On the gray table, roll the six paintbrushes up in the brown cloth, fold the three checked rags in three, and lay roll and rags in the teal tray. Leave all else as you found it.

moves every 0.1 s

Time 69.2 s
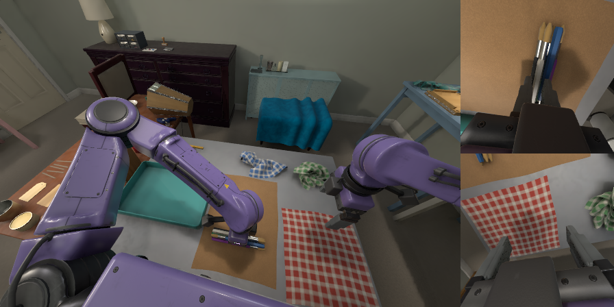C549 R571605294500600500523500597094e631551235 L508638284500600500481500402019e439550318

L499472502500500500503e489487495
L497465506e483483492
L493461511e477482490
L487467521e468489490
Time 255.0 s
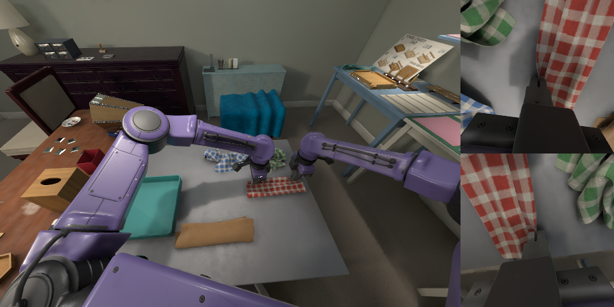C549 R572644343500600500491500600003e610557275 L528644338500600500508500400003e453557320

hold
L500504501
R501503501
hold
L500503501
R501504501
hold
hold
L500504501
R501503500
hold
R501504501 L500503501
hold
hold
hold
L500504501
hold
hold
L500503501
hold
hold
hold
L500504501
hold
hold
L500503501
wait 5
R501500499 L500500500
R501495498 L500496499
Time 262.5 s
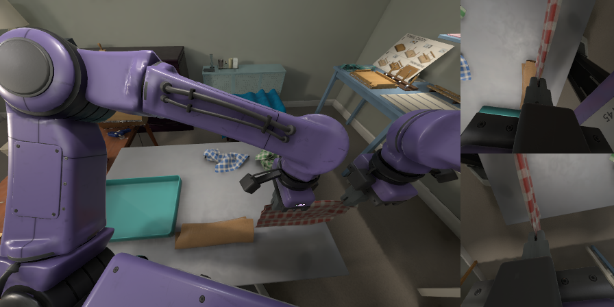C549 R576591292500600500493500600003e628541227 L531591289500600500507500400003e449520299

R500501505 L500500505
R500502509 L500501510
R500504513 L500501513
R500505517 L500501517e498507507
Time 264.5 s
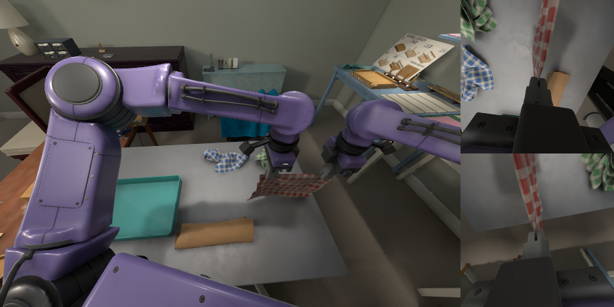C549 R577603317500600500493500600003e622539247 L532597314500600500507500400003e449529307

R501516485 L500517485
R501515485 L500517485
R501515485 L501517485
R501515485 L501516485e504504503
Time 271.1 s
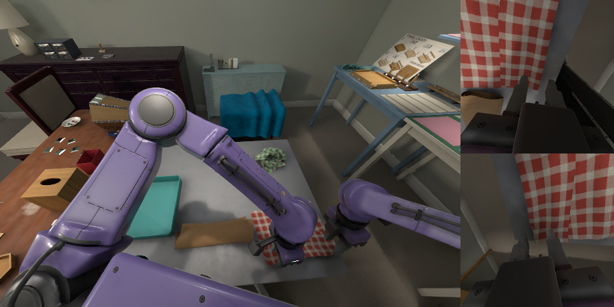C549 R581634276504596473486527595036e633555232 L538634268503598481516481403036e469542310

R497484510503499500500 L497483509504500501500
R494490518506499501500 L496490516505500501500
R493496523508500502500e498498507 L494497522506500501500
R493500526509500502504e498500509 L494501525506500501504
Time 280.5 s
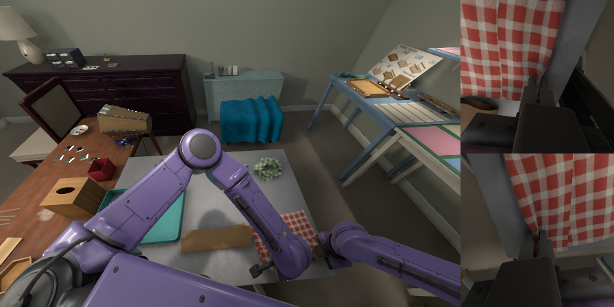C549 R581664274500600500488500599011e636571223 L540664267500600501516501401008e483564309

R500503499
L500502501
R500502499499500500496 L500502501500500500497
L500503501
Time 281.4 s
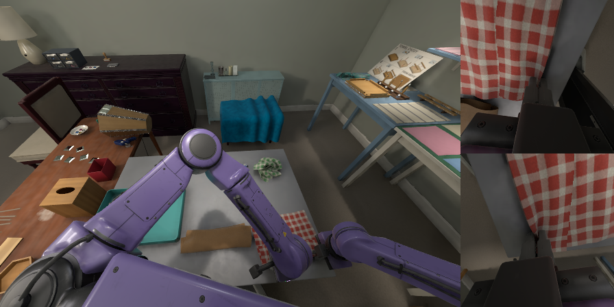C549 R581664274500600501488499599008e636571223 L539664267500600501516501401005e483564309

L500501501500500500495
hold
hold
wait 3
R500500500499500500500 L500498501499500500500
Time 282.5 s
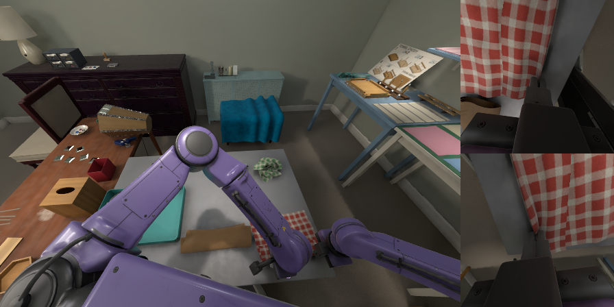C549 R581663274500600497487503599004e636569225 L539662267500600497516497401002e481563310

R500489504494499500500 L500485504494500500500
R500487506494499500500 L500485506494500499500
R500486507494499500500 L499485507494500499500e482502510
R500485508494499500500 L499486507494500499500
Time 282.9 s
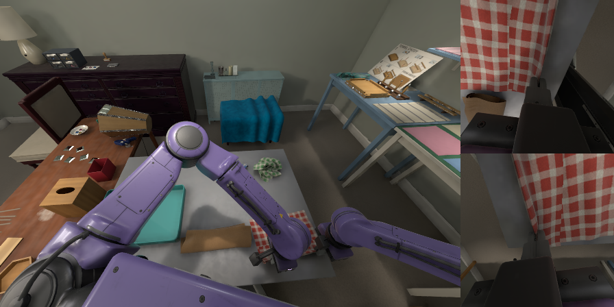C549 R581658276500599490486510599004e635566229 L539656269501599490515490402002e476562313

R500485509495500500500 L499488508495500499500
R500485510496500499500 L500489509495500499500
R499486511496500499500 L500491511496500499500
R500488512496500499500 L500492512496500500500
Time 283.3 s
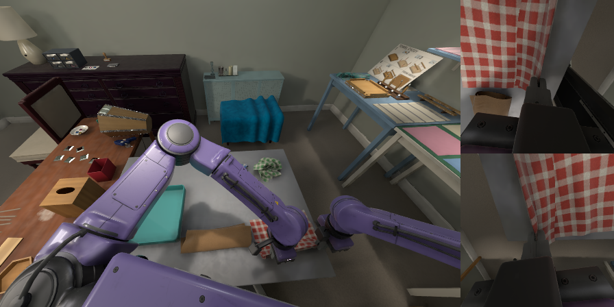C549 R581653280501599484486516598004e633561235 L539653273503599484515484402002e471563316

R499490514 L499493514497500500500
R500493516498500500500 L499494515497500500500
R500494516498500499500 L499495516497500500500
R500496517497500499500 L500496517497500500500
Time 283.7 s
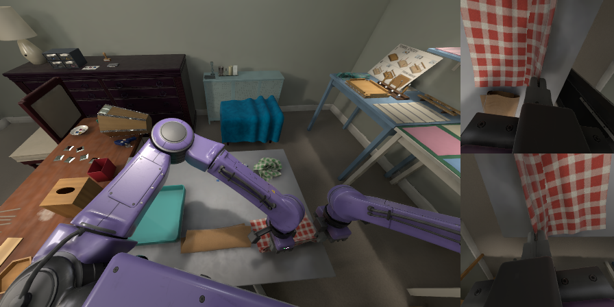C549 R581650285502598481486519597004e631557241 L539651278503598481515481403002e467563317

R499497517497500499500e492495521 L499497517496500500500e487508504
R498500517495500499500e491497523 L498498517495500500500e486511506
R498502516494500499500 L497499516493500499500
R497504515492500499500 L497501515492500499500
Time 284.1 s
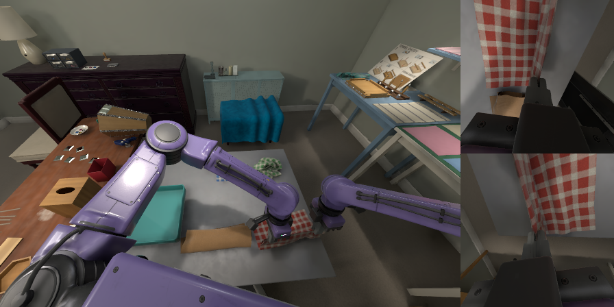C549 R580650291503597475487525596004e628556249 L539650284503597474515474405002e462566319

R496505514491500499500 L496502514491500499500
R496506513490500499500 L496503513491500499500
R496507513490500499500 L496504513491500499500
R497507512490500498500 L496505513490500499500
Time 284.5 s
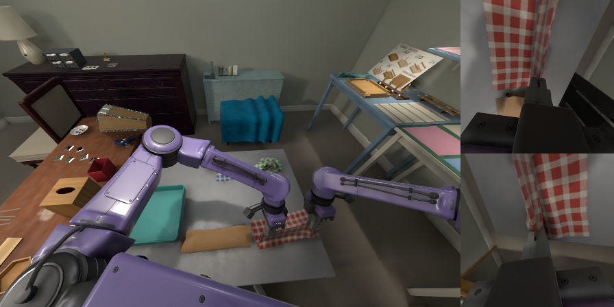C549 R579653296504593464487537592004e622555260 L537651289504593464515464408002e457571320

R497507512489500498500 L496507513489500499500
R498508510489500498500 L497508513489500498500
R499508508489500499500 L498509512489500498500
R500507507489500499500 L499510511489499498500
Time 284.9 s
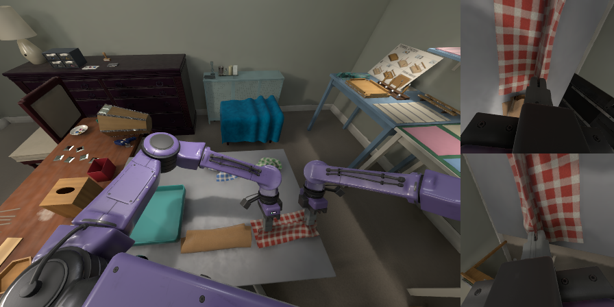C549 R578655299506587451488549586004e615558269 L537654293506587452514451414002e454577321

R500507506489500499500 L500511510489500498500
R500508507490500499500 L500512509489500498500
R500509508490500499500 L500512509490500498500
R500510510492500498500 L500513509491500499500e503520496
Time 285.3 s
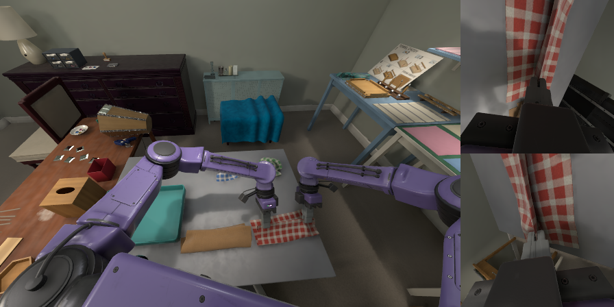C549 R578658302507580440489560579004e609562276 L536658296508580441513440421002e453584320

R500510510493499498500 L500512508492500499500e504518496
R500510510495499498500 L500511506494500500500e504515496
R500509508496499499500 L499509504496500500500e503512497
R500507506497500499500 L500507503497500500500e502508497
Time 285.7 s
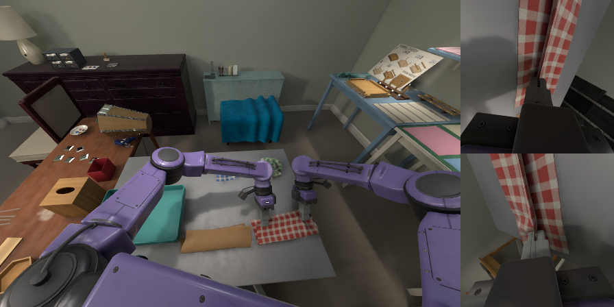C549 R578661305509576436489565575004e603567281 L537661298509576436513435425002e455590319

R500505505 L500505501
L500503501
hold
hold
hold
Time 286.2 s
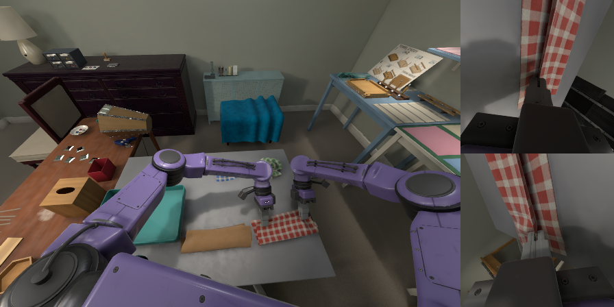C549 R578663306509575434490566574004e601569283 L537663299509575434512434426002e455591318

R500499500499500500500 L500499500499500500500
R500498501 L500498501
R500497502 L499497501
R499495503500499500500 L499495502
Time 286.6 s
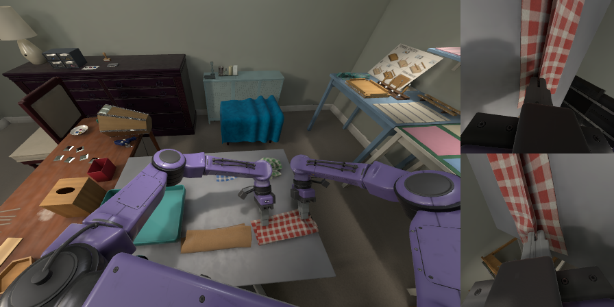C549 R578662306509574434490567574004e600569283 L536662299509574434512433427002e455591318

R499493504 L499494502
R499492504 L499493502500499499500
R499492505500499500500 L499493502
R499492505 L499492503
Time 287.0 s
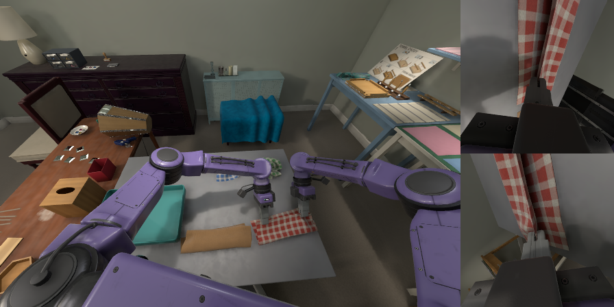C549 R578659308510574434489567574004e600567283 L536660300510574434512433427002e454590319

R498492506 L499492503
R498493506500499500500 L499493504
R498496506 L498497504499500500500
R498500507499499500500 L498500505
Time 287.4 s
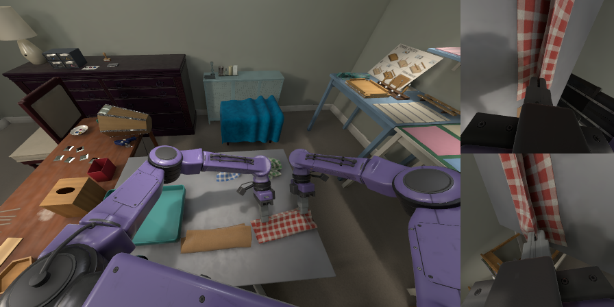C549 R577657310511574434488567573004e598566284 L536658302510574434512433427002e453589319

R498504507499499500500 L498503505499499499500
R498506507 L498505504
R498506505 L499505504
R498505504 L499504503
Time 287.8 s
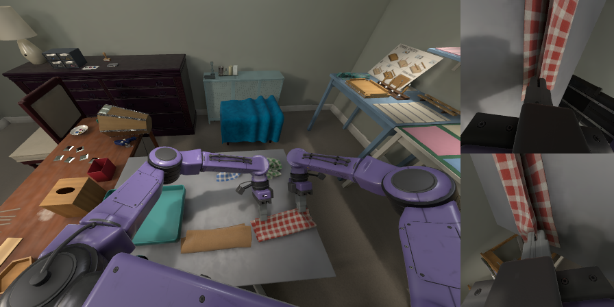C549 R576659312511574433488567573004e596569286 L535659303512574433512432427002e453590319

R499504503 L499503502
R500503503 L499503501
hold
hold
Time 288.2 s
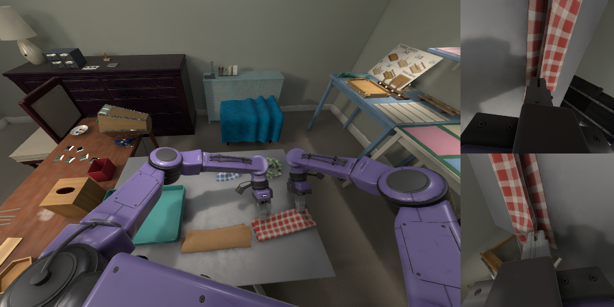C549 R576660313511574433487567573004e595570286 L535660304512574433512432427002e453590319

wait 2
R500502500501499500500 L500502500501500501500
R500504501501499500504e503506499 L500503501501500501510
R500504501e501506500 L500503501501500500505
R500502501500500500507 L500502502501499500507
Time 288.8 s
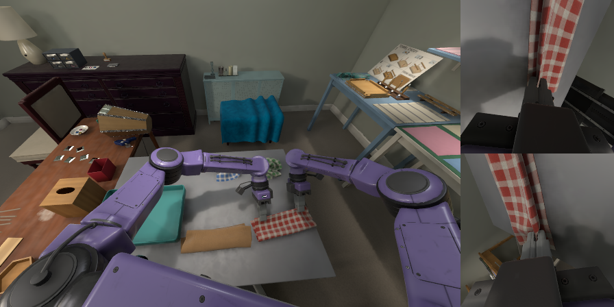C549 R576661313512574434487567573012e595571286 L535661304511574434513433427004e453590319

R499500502 L499500503
R499498504500500500504 L499498504500500500511
R498496509 L498496508
R498494513 L498494513500500500503
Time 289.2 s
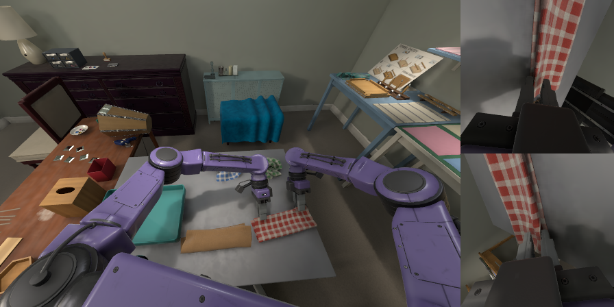C549 R576660315512574434487567573016e594571287 L535660305511575434513433427015e453590319

R497493516501500500500 L497493517
R497492517502500500505 L497492517502500500500
R497489515505500501500 L497489515505500501500e497492502
R498486512508500501500 L498485511508500501505
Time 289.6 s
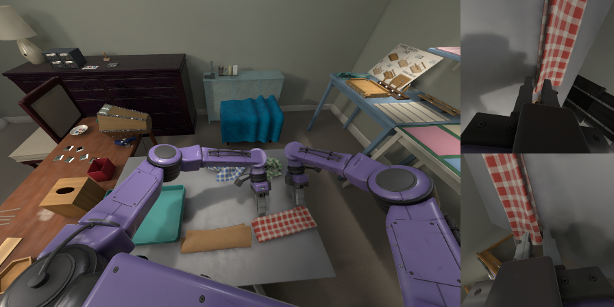C549 R575657321511577437486564575021e591571288 L534657311511577437514436424023e453587319

R498483508510500502500 L499483508510500502500
R499482506512500502504 L499482506511500502500
R499482505512500502500 L498482505512500502500
R500482503513500502500 L498483504513500502503
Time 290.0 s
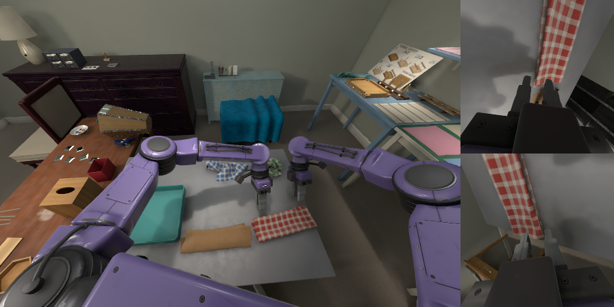C549 R574651323510585448485553584025e596564285 L533651314509585448515447416026e451581321

R501484498513500502500 L498484500514500502500
R502485494513500502503e529481477 L498485497514500503500
R503486490513500503500 L498486494513500503500e498481501
R503487489513500503500 L499487493513500502500
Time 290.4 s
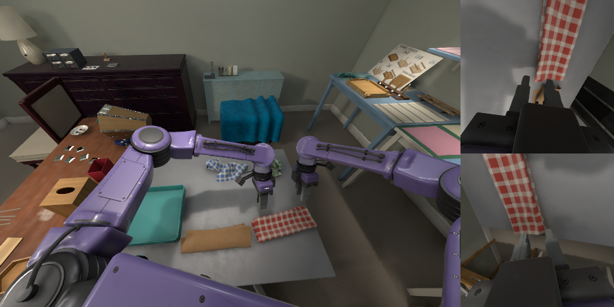C549 R575646321507592463484538591028e605557278 L532646313506593463517462409026e449572322

R503488489513500503500 L499488493513500502500
R502488489512500502500 L498488493512500502503
R502488490511500502500 L498488494511500502500
R502490491510500502503 L498490495510500502500
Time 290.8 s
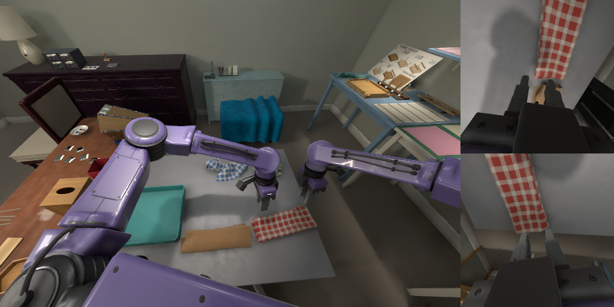C549 R576642318505597475483525595028e614552268 L532642311505597475517475405029e449565321

R501492493508500501500 L498493496508500502500
R501495495505500501500 L499495497505500501500
L499497498
R500499499 L499498499501501500500
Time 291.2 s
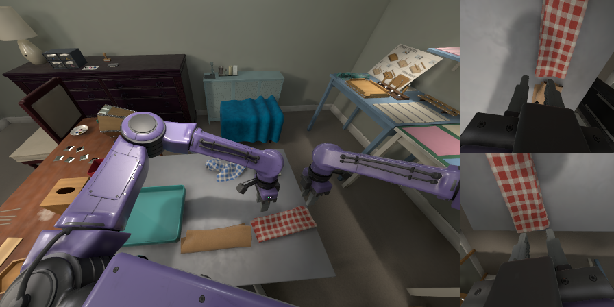C549 R576640316503598483483517597031e618550263 L532640310503599483518483403029e450561321

R500500500500500500500
L500500500
hold
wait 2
B504500505
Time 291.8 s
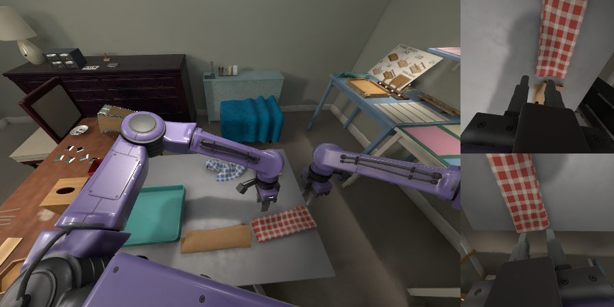C549 R576640316503598483483517597031e618550263 L532640310503599483517483403029e450561321

B516500519
R499500501 B530501537
L499502505 B540502550
R498502506 L498502506499499500500 B542502551
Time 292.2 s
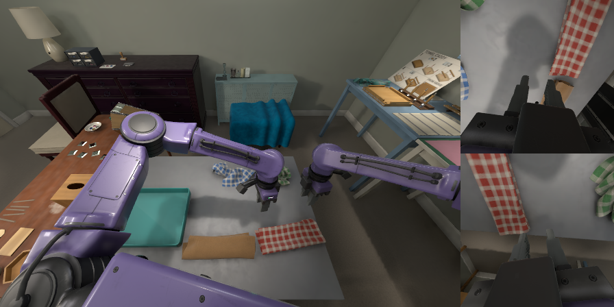C549 R576640316503599483482517597031e618550264 L531640310503599484517483403029e449561321

B535501541
B521501524
L501497494
R501497493
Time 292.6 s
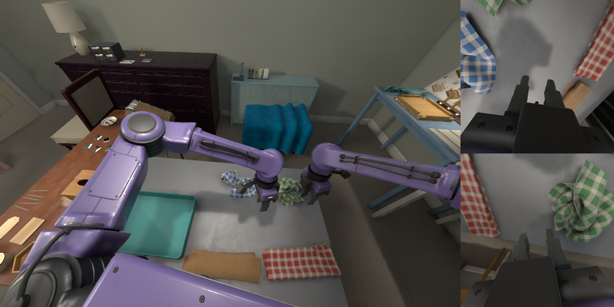C549 R576640316503598482483518597031e618550262 L531640309503598483518482403029e450561319

hold
hold
R500502503
hold
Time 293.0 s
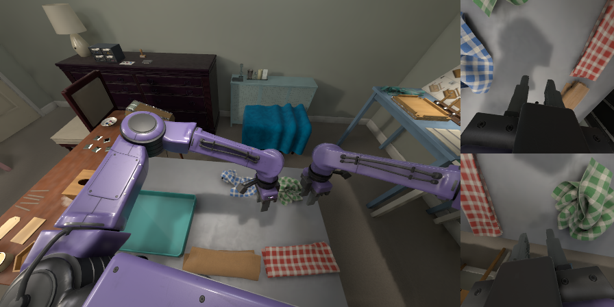C549 R576640316503598483483518597031e618550263 L532640309503599483518483403029e450561320

hold
hold
R496499502 L497499502501501500500
R492498506501500500500 L493499507501502500503
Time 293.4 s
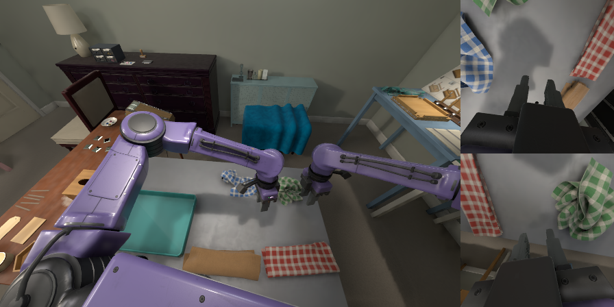C549 R576640316503598483483517597031e618550264 L531640310503599484517483403029e449561321

R487497510502499500500 L488497511502503500500
R482496513503499501503 L485496514502504500500
R477494517504499501500 L481494518504506500500
R472493521504499501503 L477494522504507500504e478498500
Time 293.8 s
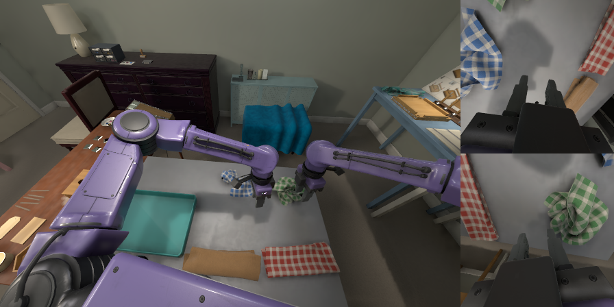C549 R570639320503599486481514597034e614549267 L527639314502599486513486402032e445559321

R470493523505498501500 L474493524505508500500e476497499
R469493523505498501500 L473493525505508500500e476500499
R469492523505498501500 L474493525505508501500
R469492522505498501504 L474493525505508501504
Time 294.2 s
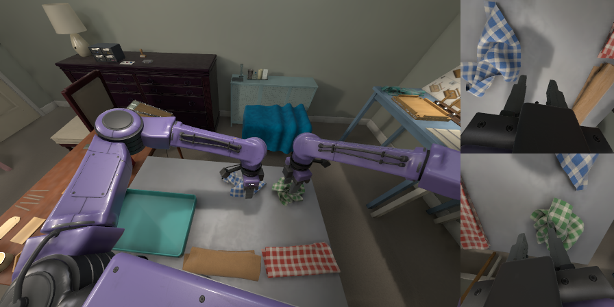C549 R560636328502600491479509597037e608548273 L518636323501600492503492400036e436559320

R470492523505498501500e481502516 L475493525505508501500
R470493523505498501500 L474493524505507500500
R473493521505499502500 L477493521504507500500
R476495517504499501500 L480494518503506500500
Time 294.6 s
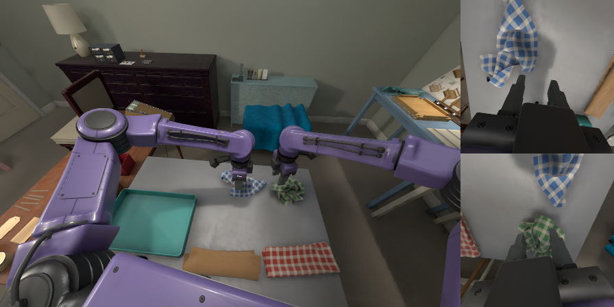C549 R549634336501600497477503597041e600549279 L509634331501600497494497400040e428558319

R482496513503499501500 L485495514503505500500e486502497
R487497509503499501500 L489497511502503501503e490503498
R493498505
hold
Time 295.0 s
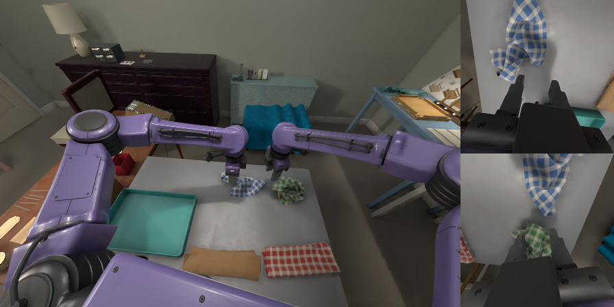C549 R544632340500600500476500597041e597549281 L504632335500600500489500401043e425558318

R500499501500500500500
hold
hold
hold
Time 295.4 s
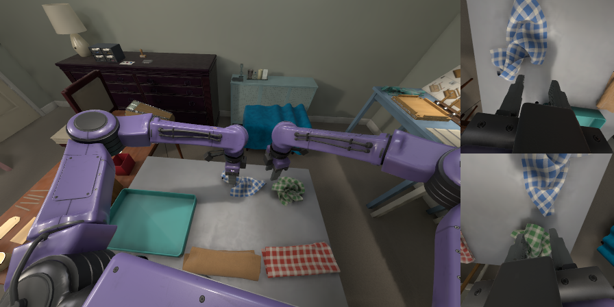C549 R544632340500600500476500597041e597549281 L504632336500600500489500401043e425558318

hold
R500504501500502500503 L500503500500500500497
R499508502500503500505 L500507500
R499514504500506500500 L500514500500501500500
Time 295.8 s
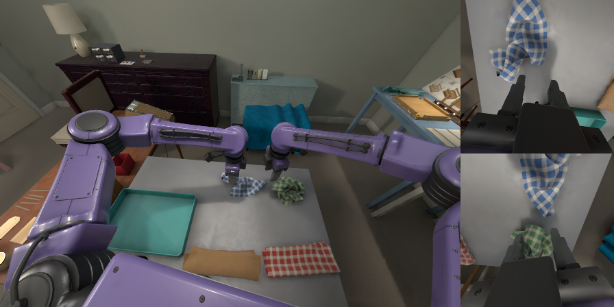C549 R544634341500600500478500598046e596549282 L504634336500600500489500401040e425559318

R499519506500508500503 L500519500500501499497
R499525508500511500500 L501525499500502499500
R499529509500512500500 L501528499500502500497e502516503
R498531511500514500500 L501531499e503517503
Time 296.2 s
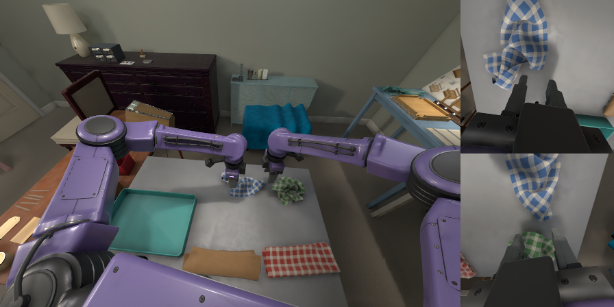C549 R543643343500600500491500600049e593553284 L504643335500600500487500401034e425563319

R499532511500514500505 L501532499500501500500e504519503
R499532511501514500500 L501533499
R499532509501512500500e489519509 L500532499501501499500
R499529506500509500500e492520507 L500529499
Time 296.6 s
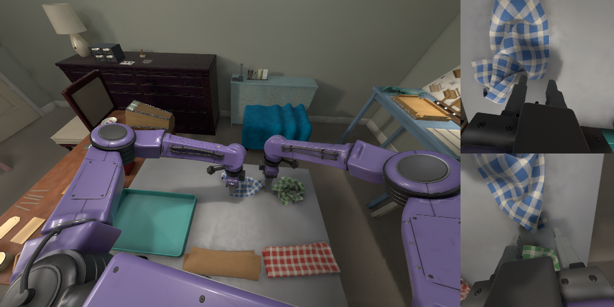C549 R543654347500600500507500600054e589559288 L505654335500600500486500401034e427569320

R499525504500505500500 L500525499500501500500
R500519502 L501519499500501500500
R500515501501501500500 L500515500
R500512500 L500511500
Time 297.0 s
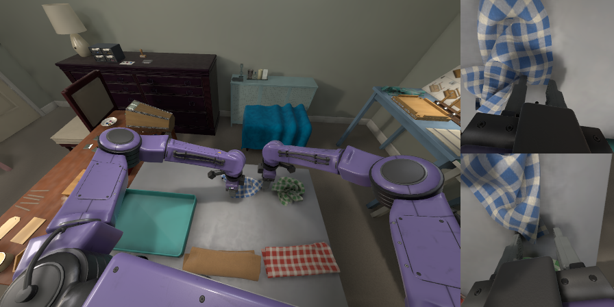C549 R543661348500600500511500599054e587564289 L505660335500600500485500401034e429573320

R500509500 L500509500
R500508500 L500507500
R500506500 L500506500
R500505500 L500505500
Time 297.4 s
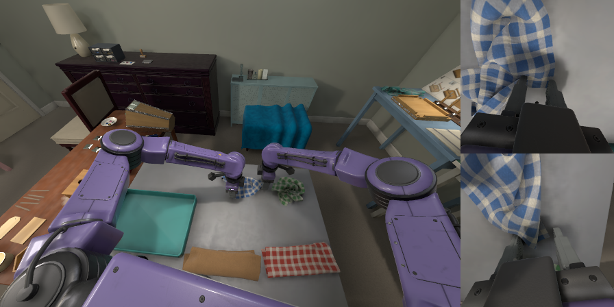C549 R543664348500600500511500599054e586566290 L505664335500600500485500401034e429574320

R500503499 L500504500
hold
L500501500500500500497
hold
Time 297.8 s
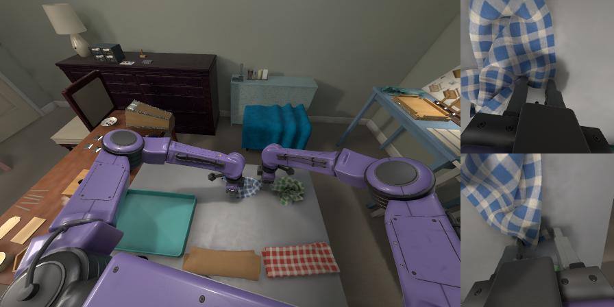C549 R543664348500600500511500599054e586566290 L505664335501600500485500401031e429575321

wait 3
R500501501
R500502501 L500502499
R500503500
R500503500
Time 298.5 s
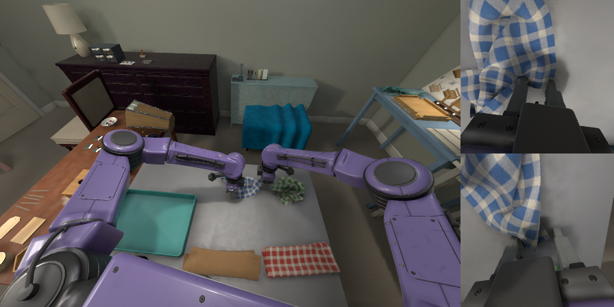C549 R543665348500600500511500599054e586567290 L505664335501600500485500401031e429575321

R500503500500500500495 L500502500500500500496
R500504500 L500503500
hold
R501503500
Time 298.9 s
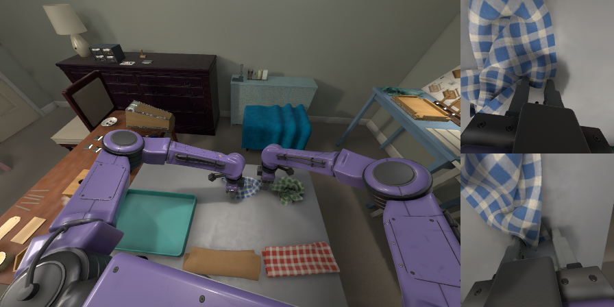C549 R543665348500600500511500599049e586567290 L505665335501600501485501401028e430575321

R501503500500500500494 L499503500499500501497
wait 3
L500504500
hold
L499503500
